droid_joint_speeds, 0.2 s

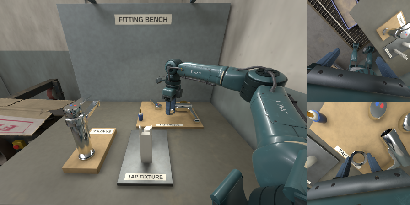R joints 120 61 -118 77 -75 92 -11, 496 -443 68, 0 2 -100, 40 -92 -2, 49. L joints 158 21 -126 77 -31 104 -138, 392 143 336, 0 0 -100, 0 -100 0, 110. Torso joints 259. Base. Head -36 26. Camera 104 -54 369, 73 -53 -43, -59 -81 0

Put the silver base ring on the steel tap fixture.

[0.32, -0.10, 0.15, 0.23, 0.10, 0.40, 0.77, 0.60, 0.00, 0.00, 0.00, 0.00, 0.00, 0.00, 0.00, 0.00, 0.000, 0.000, 0.000, 0.00, 0.00, 0.00]
